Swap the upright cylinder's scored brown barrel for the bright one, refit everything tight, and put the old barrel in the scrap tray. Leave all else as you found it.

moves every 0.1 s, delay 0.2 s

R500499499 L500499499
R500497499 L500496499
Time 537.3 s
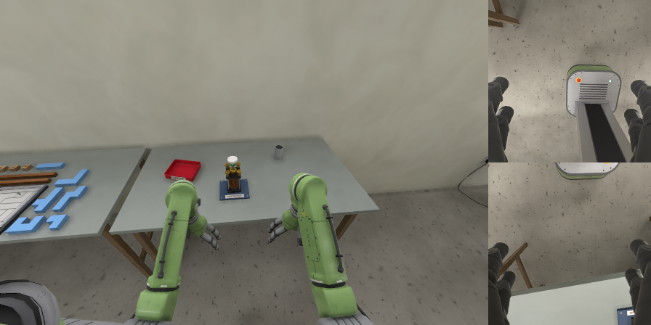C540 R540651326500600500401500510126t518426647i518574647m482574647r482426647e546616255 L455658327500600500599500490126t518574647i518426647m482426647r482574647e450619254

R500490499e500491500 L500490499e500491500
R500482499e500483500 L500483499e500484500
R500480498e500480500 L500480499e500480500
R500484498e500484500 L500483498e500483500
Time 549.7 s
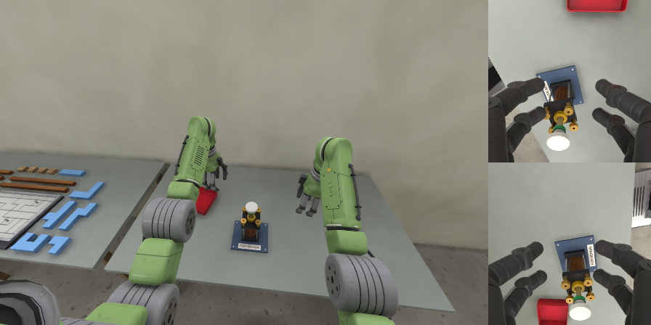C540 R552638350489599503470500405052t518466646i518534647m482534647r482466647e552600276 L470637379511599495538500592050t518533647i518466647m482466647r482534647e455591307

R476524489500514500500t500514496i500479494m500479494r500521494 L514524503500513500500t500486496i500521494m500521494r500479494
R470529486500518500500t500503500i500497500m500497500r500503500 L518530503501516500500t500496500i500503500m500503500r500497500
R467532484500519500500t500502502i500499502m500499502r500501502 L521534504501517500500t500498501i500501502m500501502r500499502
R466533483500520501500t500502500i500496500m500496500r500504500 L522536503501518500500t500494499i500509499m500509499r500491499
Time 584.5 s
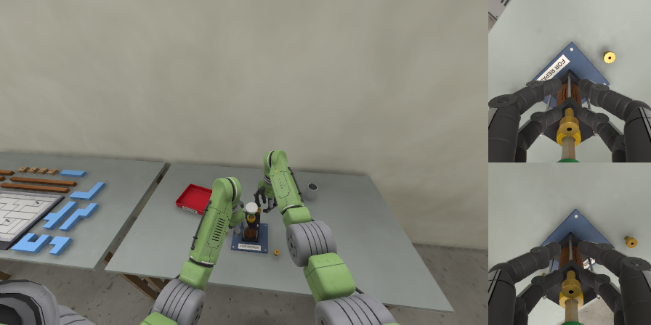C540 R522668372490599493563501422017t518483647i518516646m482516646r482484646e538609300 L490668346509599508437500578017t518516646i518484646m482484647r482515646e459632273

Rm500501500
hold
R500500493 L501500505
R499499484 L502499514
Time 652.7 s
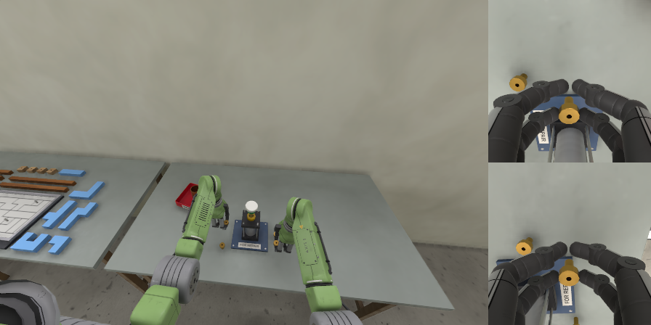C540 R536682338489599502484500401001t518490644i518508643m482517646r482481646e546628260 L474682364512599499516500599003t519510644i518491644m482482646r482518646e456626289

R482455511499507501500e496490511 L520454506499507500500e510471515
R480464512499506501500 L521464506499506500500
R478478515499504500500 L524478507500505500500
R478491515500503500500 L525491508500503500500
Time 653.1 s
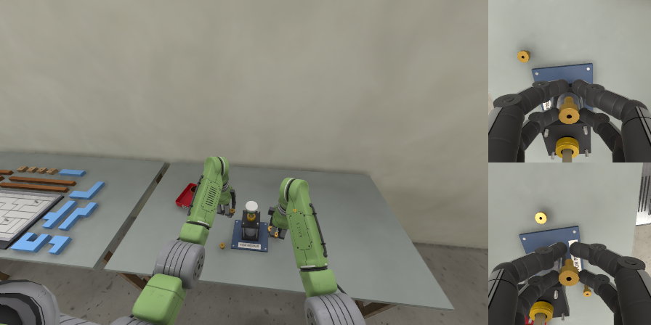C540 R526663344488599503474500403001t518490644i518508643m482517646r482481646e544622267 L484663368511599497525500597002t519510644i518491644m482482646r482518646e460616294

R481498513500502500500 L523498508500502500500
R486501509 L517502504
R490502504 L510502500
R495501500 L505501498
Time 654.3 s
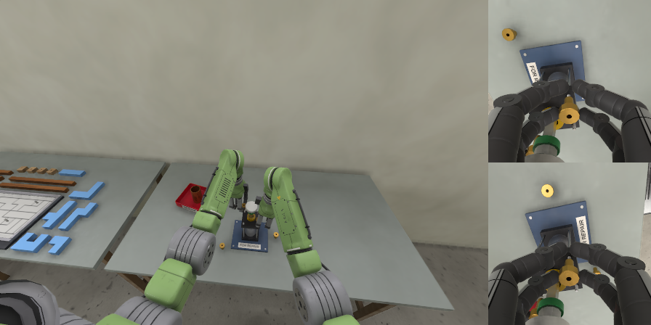C540 R518663350489599503472500404001t518490644i518508643m482517646r482481646e539620274 L493663370511599497528500596002t519510644i518491644m482482646r482518646e465613298

R500499499
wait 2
R499500499 L501500498
R498501499 L502501498
R498502499 L503501498
R498502499 L502501498
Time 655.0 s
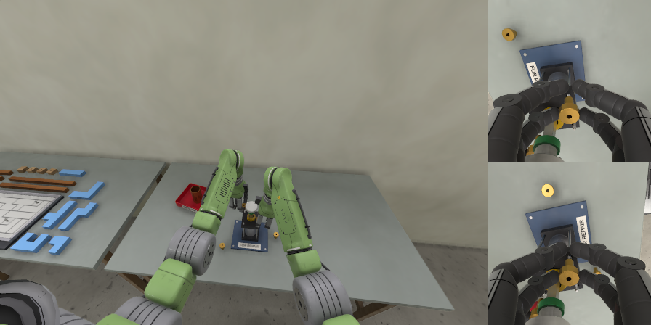C540 R518663350489599503472500404001t518490644i518508643m482517646r482481646e539621274 L494663370511599497528500596002t519510644i518491644m482482646r482518646e465613298

R498502499 L502502498
R498502499 L502503498
R499503499 L500503499
R500503499 L499503499
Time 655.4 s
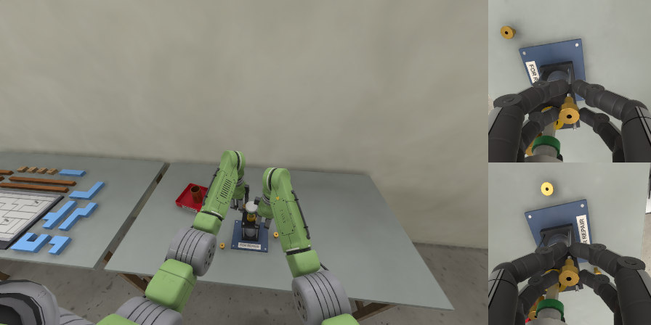C540 R517664350489599503472500404001t518490644i518508643m482517646r482481646e539621275 L495665370511599497528500596002t519510644i518491644m482482646r482518646e466614298

Re501493498
Re501492498
hold
hold
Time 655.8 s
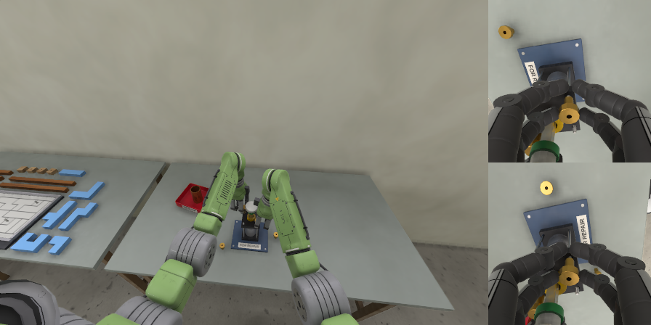C540 R517666350489599503472500404001t518490644i518508643m482517646r482481646e539620274 L495666370511599497528500596002t519510644i518491644m482482646r482518646e466614298

hold
hold
hold
L500498498
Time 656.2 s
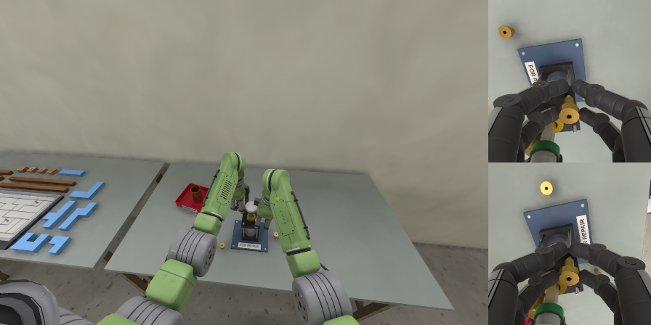C540 R517666350489599503472500404001t518490644i518508643m482517646r482481646e539620274 L495666370511599497528500596002t519510644i518491644m482482646r482518646e466614298

hold
hold
hold
R500501499501501500500t500502499i500498499m500489496r500512496 L499501499500501499500t500498500i500503499m500512496r500487496
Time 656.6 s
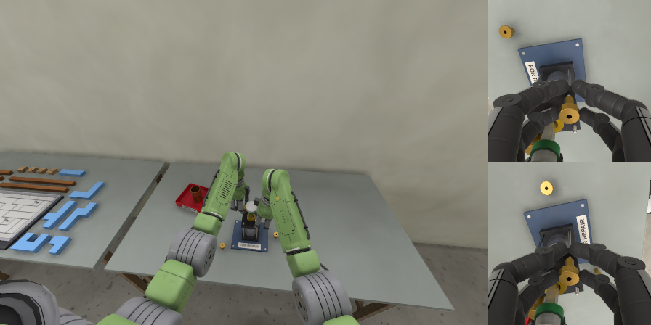C540 R517666350489599503472500404001t518490644i518508643m482517646r482481646e539620274 L495665370511599497528500596002t519510644i518491644m482482646r482518646e466614298

R500503498501505500500i500497499m500488496r500513496 L499503499500505499500t500498499m500513495r500487495
R499502495500523500500t500502499 L501502502500522500500r500487495
R497501493500542501500r500512496 L503500504500542500500
R494500493500552501500 L505500505500552500500i500501499
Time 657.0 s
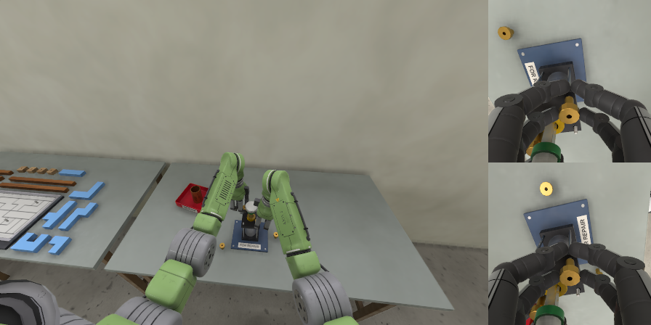C540 R517666350489599505458500409000t518492643i518506642m482517646r482482646e539622273 L495666371511599495541500591000t519508643i518493643m482482646r482517646e466613300

R493500493500554500500 L507500504500554500500m500512496r500486495
R492500495500554500500 L508500503500554500500
R492500496500550500500e493503500 L508499501501550500500e507489508
R495499498499531500500t500497501i500503501m500492497r500508497 L505498500501531500500t500503501i500497501m500508497r500491497
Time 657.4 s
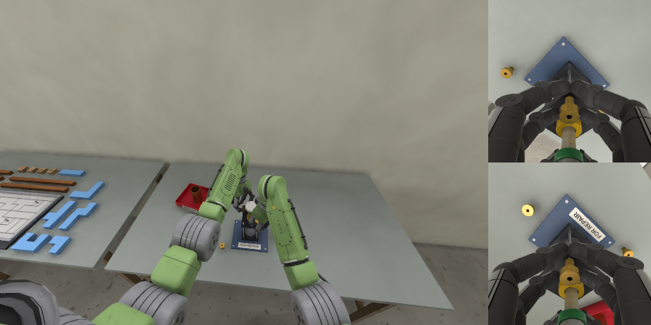C540 R514666347496599512406500465000t518492643i518506642m482517646r482482646e537627269 L497666373505599488594500535000t519508643i518493642m482482646r482517646e470604306

R498498499t500490502i500511503m500500499r500501499 Lt500510503i500489503m500501499r500499499
Rt500486503i500516504m500505501r500496501 L500498498t500514503i500485504m500496500r500505500
R500499499500496500500m500505501r500495501 L499498498500496500500i500487503m500495500r500506500
R503499500500478500500m500505501 L496498497500478500500r500505501
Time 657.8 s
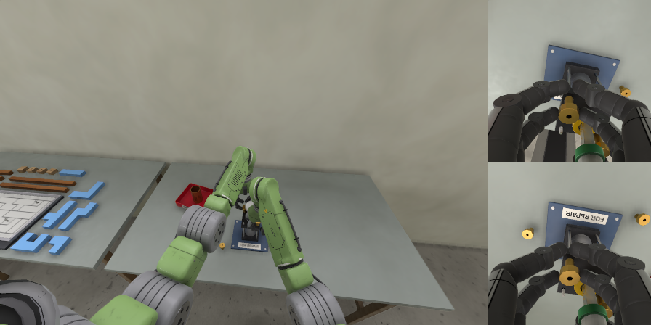C540 R513666347499599512400500491016t518483645i518515645m482519646r482480646e536627269 L499666373501599488600500509017t519517646i518484645m482480646r482519646e472603307

R507500500500459500500m500502500r500498500 L493499496500459500500r500502501
R508499502501450500500 L492499495500450500500
R507499504501448500500t500503500i500497500m500496500r500503500 L492499494500447500500t500498500i500503500m500502500r500497500
R506499506500447500500t500505500i500495500m500495500r500505500 L494499492500447500500t500496500i500505500m500504500r500494499
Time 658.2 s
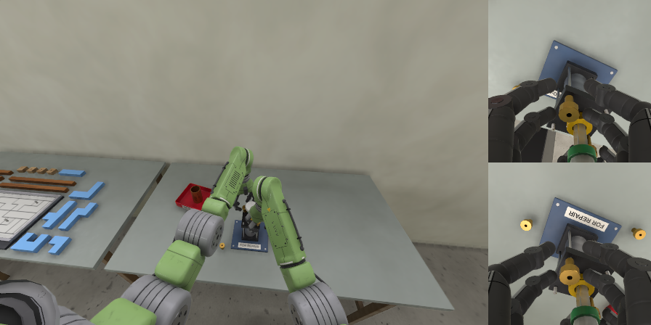C540 R515666347494599510412500452028t518478647i518522646m482523647r482477647e538625269 L497666372506599489588500547029t519523646i518477646m482477646r482524647e469608304

R505499506500451500500t500505500m500495500r500505500 L495500492500451500500t500496500
R503499503500468500500t500505500i500495500m500494500r500505500 L497500494499469500500t500496500i500505500m500504500r500495500
R501499500501491500500t500501500i500499500m500498500r500502500 L499500497499491500500t500496500i500504500m500504500r500501500
R498500496501519500500t500503498i500495498m500493497r500507497 L501501502500519500500m500504500r500501500
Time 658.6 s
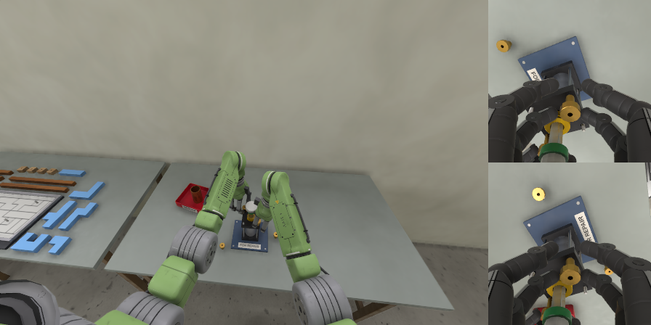C540 R517666350488599503469500405018t518483647i518517646m482519647r482481647e539620274 L495666370512599496531500595020t519518646i518482646m482481646r482520647e466616298

R496501492500542500500t500506497i500491496m500488495r500511495 L503501505500542500500t500501500i500501500m500501500r500498499
R495501492500552500500t500507497i500489496m500486494r500513495 L505500506500552500500t500498499i500505498m500505498r500492498
R493501493500554500500m500487495 L506500505500553500500t500494497i500510496m500510496r500487496
R492500495500554500500 L508500504501553500500t500492497i500511495m500512495r500485495
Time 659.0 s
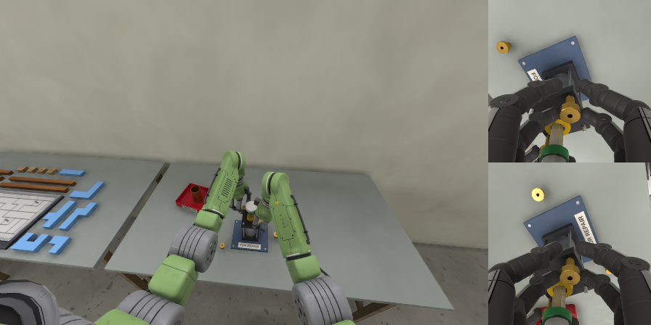C540 R516666349491599508435500424006t518488644i518511644m482517646r482482646e539625270 L496666371509599492565500576015t519516646i518485646m482482646r482520647e468610304

R492499496500550501500i500499500 L508499502501550500500i500508497m500512496
R495496497500531501500 L505496500501532500500
R498494498499511500500 L502493499i500502500
R499494499e499493503 L500493499e500499501
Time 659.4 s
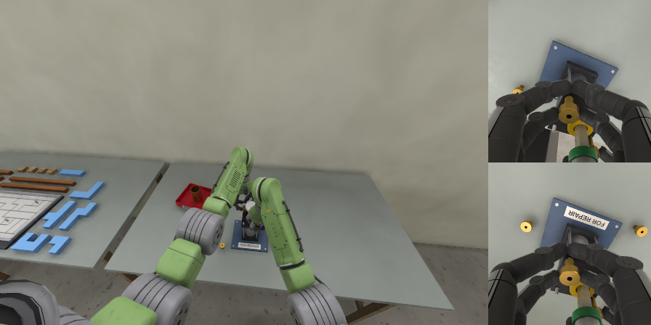C540 R513666347498599513401500488000t518491643i518506643m482517646r482482646e536628269 L498666373502599487599500512000t519509643i518495642m482482646r482518646e472603307

Re500494501
R500495498501500500500
hold
L500496499t500499500i500501499
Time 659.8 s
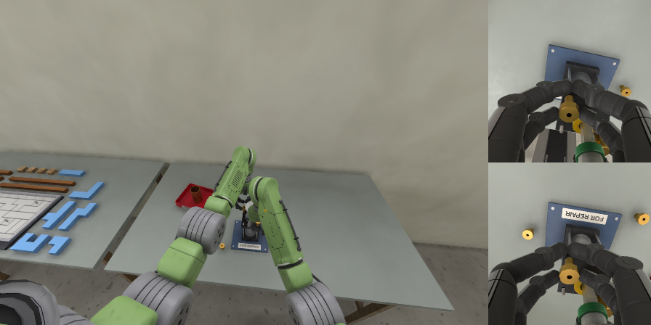C540 R513666346499599511400500492000t518491643i518506643m482517646r482482647e536627269 L498666372501599488600500508000t519509644i518495643m482482646r482518647e472604306

R500498499t500496501i500505501m500493497r500508497 L500498499t500504501i500495501m500507497r500492497
R500500498t500488503i500514503m500502499r500498499 L500500498t500512502i500485503m500498499r500502499
R500500498t500483503i500520504m500509500r500492500 Lt500517503i500479504m500491500r500509500
Ri500516503m500510500r500491500 Li500482503m500491500r500510500
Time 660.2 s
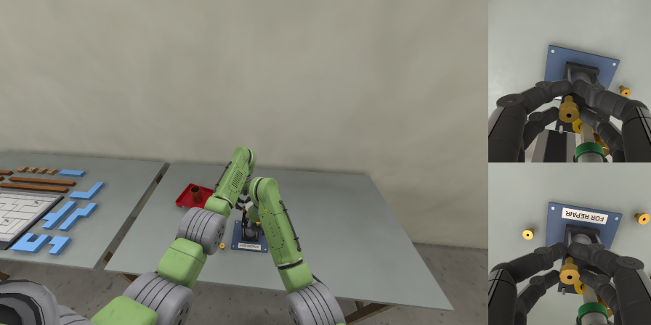C540 R513666347499599512400500492009t518486645i518511644m482519646r482481647e536627269 L499666372501599488600500508008t519514645i518490644m482481646r482518646e472604306

Ri500510501 L499500499
Ri500504500m500503500 Lr500503500
R499500498t500499500r500499500 L500500500m500499500
R499500495 L501500502
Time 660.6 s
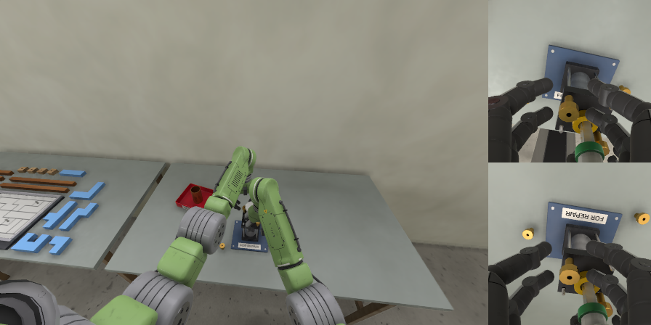C540 R513666347499599512400500492037t518473646i518527647m482528646r482473647e536627269 L499666373501599488600500508038t519527647i518473647m482472646r482528647e472604307

R499500490 L501500506500501500500
R500499486500499500500t500502500i500497500m500498500r500503500 L500499510500500500500t500496500i500503500m500502500r500497500
R503499486500495500500t500508500i500492500m500492500r500508500 L497498511500495500500t500494500i500509500m500508500r500492500
R507500488500489500500t500503500i500498500m500498500r500502500 L493498509500488500500t500494500i500510500m500511500r500490500
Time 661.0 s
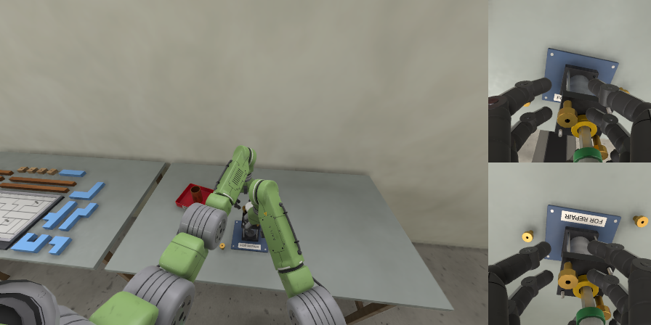C540 R513666343499599512400500491035t518474646i518526647m482527646r482474647e537628266 L499667377501599488600500509035t519525647i518474647m482473646r482526647e473601310

R511500493500479500500t500504499i500493498m500493498r500507498 L489499504501478500500t500494500i500505500m500505500r500495500
R513499500500469500500t500502500i500498500m500498500r500502500 L486499498501469500500t500495500i500504500m500505500r500495500
R511500505500466500500t500504500i500496500m500496500r500504500 L488500491500467500500t500496499i500505499m500504499r500495499
R508499509500469500500t500503501i500497501m500497501r500503501 L491500488500470500500t500499500i500502500m500502500r500498500
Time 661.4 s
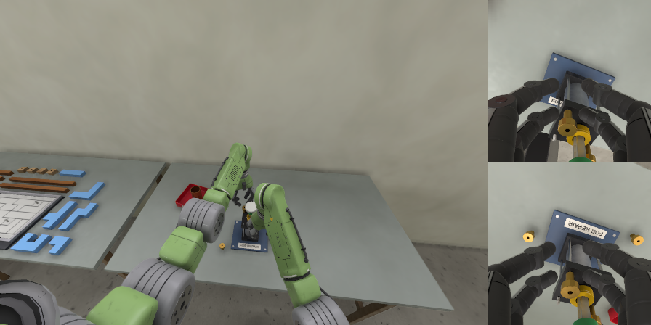C540 R516667341495599511407500462025t518479646i518520646m482521646r482480646e539628263 L495666379505599489593500538021t519518647i518481647m482481647r482519647e469603311

R504499506500481500500t500503500m500496500r500504500 L495500491500481500500m500501500
Ri500496499m500497499r500504499
Rt500506498i500491497m500491497r500509497
Rt500501500i500499500m500499500r500501500
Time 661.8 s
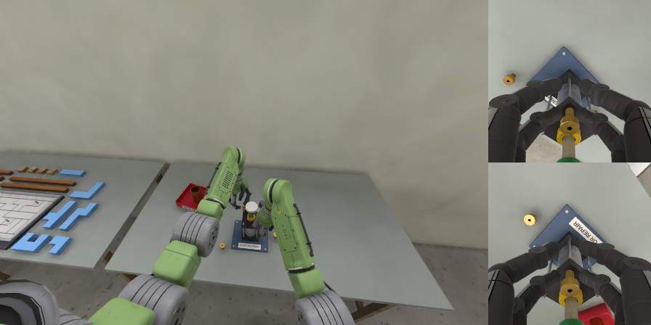C540 R519667344492599509422499437018t518483646i518517646m482517646r482483646e540626266 L493667376508599491578500563017t519517647i518484647m482483646r482516646e467609307

R500499501t500503499i500496499m500496499r500504499 L500499497
R501499509t500498501i500504502m500503502r500496502 L499499488
R502500519 L498499478
R500500525500500499500 L500500473
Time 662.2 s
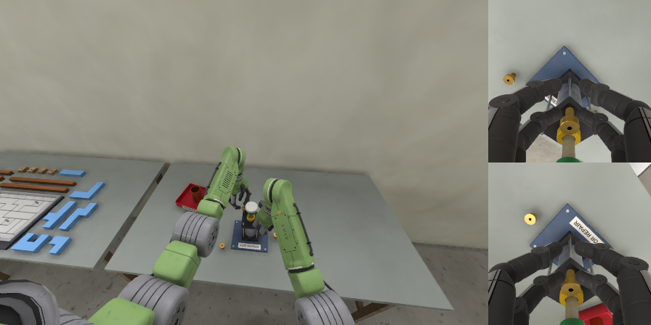C540 R519667346492599509422499437011t518486646i518513645m482514645r482487645e540626267 L492667374508599491578500563017t519517647i518484647m482484646r482517647e466610305

R496500527m500494499 L505502471r500490498
R489501515m500484498 L513503484r500478496
R483501498m500481497 L518502502r500475495
R484501482m500487497 L517500516r500483495
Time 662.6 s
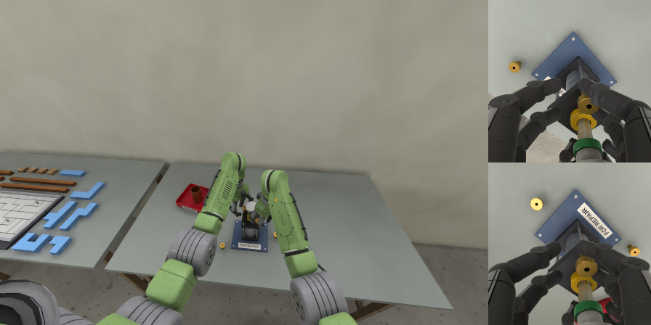C540 R516667354493599508422500437015t518484646i518515646m482521648r482484647e538623276 L496667366508599491578500563015t519515646i518484647m482484646r482519647e467614298

R489499473m500496499 L511499524t499503501r500492497
R497500469m500501500 L503498528r500503501
R503501470 L495497527r500507502
R511502483r500515498 L486498515m500519497r500507502
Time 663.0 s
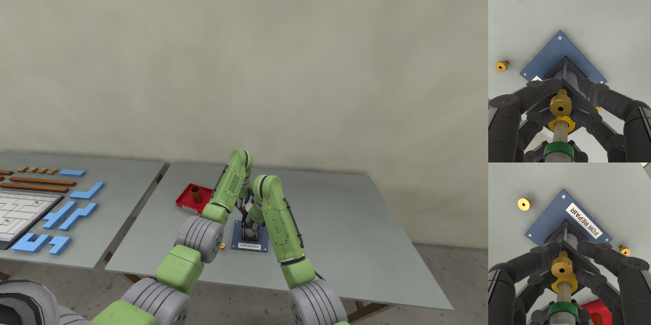C540 R512666346493599510422501437016t518484646i518516647m482515646r482468650e537626268 L500667374507599489578501563017t518517647i518484647m482467649r482509644e470608307

R517502501r500522495 L481500499m500525495
R515501517r500517495 L483500484m500522495r500502501
R509499525r500505498 L490499474m500510497
R502498527r500499501 L498499469m500499501
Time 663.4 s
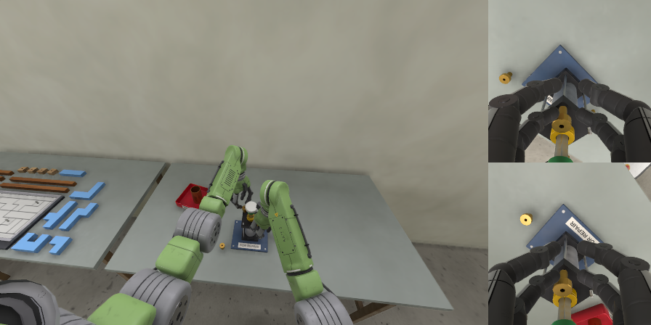C540 R518667345493599509422500437016t518484646i518516647m482516647r482485646e540626267 L493667375508599491578500563017t518517647i518484647m482487646r482516646e467609306

R498498527r500497501 L505501468m500494502
R491500514 L513503482r500480496
R484500496m500482497r500498500 L518502501r500476495
R484499482m500487496 L517500516r500482495
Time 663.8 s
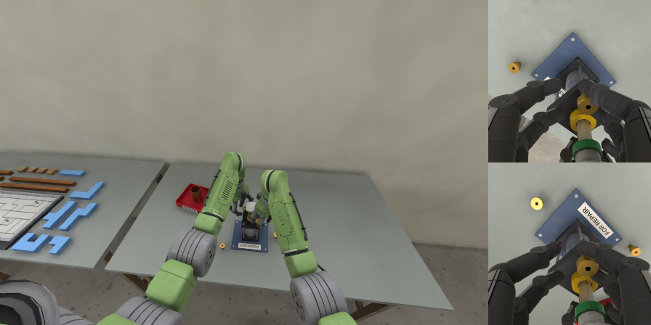C540 R517667354492599508422499437016t518484646i518516647m482524648r482485646e538623276 L495667366508599492577499563017t518517647i518484647m482485646r482525649e467614298

R488499474i500504501m500495498 L511500524m500499500r500493497
R497500470m500501500e504505474 L503499528r500502501e504490517
R503501470i500501500r500505499 L495498528r500506502
R511502482 L485499516m500518497r500506502
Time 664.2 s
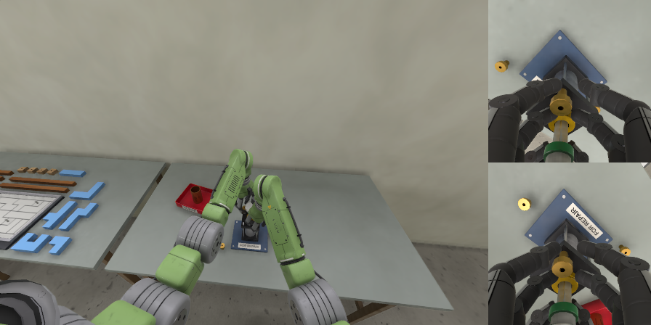C540 R512666346493599511422501437017t518484646i518517647m482514645r482468649e537625268 L500667374508599490578501563017t518517647i518484647m482468649r482510644e470609307

R517502501r500520497 L481499499m500525495
R515501517r500516496 L484501483m500521495
R509499525r500504499 L490499474m500508497
R502499527r500499500 L497499469m500498501
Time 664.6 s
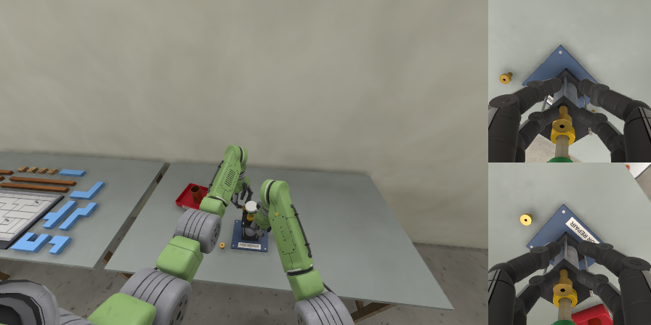C540 R518667346492599509422499437017t518484646i518517647m482519647r482486646e540625266 L493666373508599491578500563017t518517647i518484647m482489645r482518647e467610306

R498498527m500493499 L505501469m500494502
R490500513m500484498 L514503482r500479496
R484500496m500481497 L519502501r500475495
R484500482m500487496 L517500516r500481495
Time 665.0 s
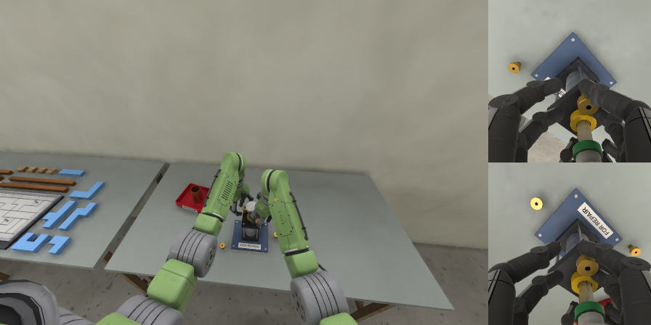C540 R517666354493599508422500437016t518484646i518516646m482524648r482484646e538622276 L495666366508599492578499563017t518517647i518484647m482485646r482526649e467616298

R489500474m500496498 L511500524r500495498
R497500469m500501500 L502499528r500503501
R503501470m500503501 L495498527r500506502
R511502482m500503501r500512498 L487499515m500518497
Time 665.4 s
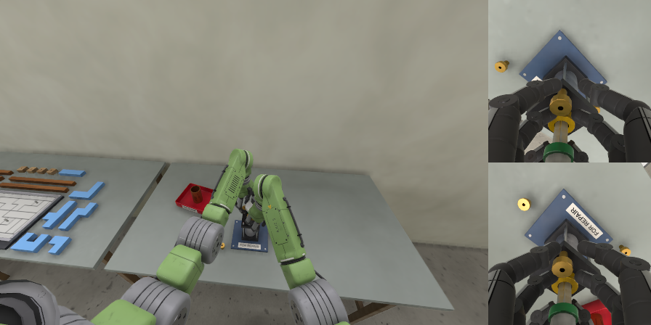C540 R512666346493599511422501437017t518484646i518517647m482514645r482468649e537625268 L500667374507599489578501563017t518517647i518484647m482468649r482512645e470609307

R517502500r500517497 L482499498m500525495
R515501517r500513497 L484500483m500521494
R509499525 L490499474m500510497r500501500
R502499527r500502500 L497500469m500498501
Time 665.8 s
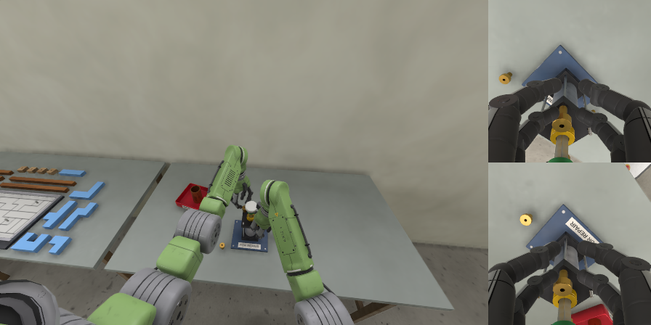C540 R518667345492599509422500437017t518484646i518517647m482516646r482482647e540625267 L493666375508599491578500563017t518517647i518484647m482487645r482516646e467610306

R498499527 L505502469m500494502
R490500514m500484498 L514503482r500480496
R484500496m500482497 L518502501m500497501r500475495
R484500481m500487497 L517500516r500482496
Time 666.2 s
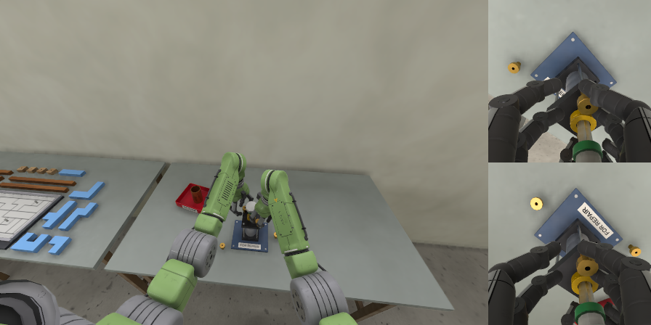C540 R516667354493599509422500437015t518484646i518515646m482520648r482484647e538623276 L496666366508599492577499563016t519516646i518484647m482485646r482521647e467616298

R489499474m500495498 L511500524r500495499
R497500470m500501500 L502499528r500503501
R503501470 L495498527r500506502
R511502482m500503501r500517496 L486499516m500518496
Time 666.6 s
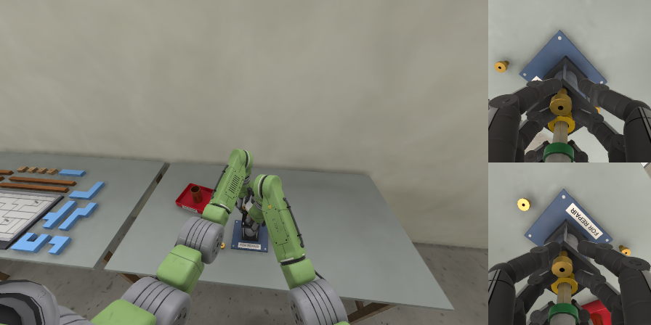C540 R513666345493599510422501437017t518484646i518517647m482514646r482465650e537625268 L499666376507599489578501563017t518517647i518484647m482465650r482513646e470610307

R517502501r500522495 L482500498m500524495
R515501517r500516496 L484500483m500521494
R509499524m500501500r500504499 L490499474m500507498
R502498527r500498501 L497500469m500498501
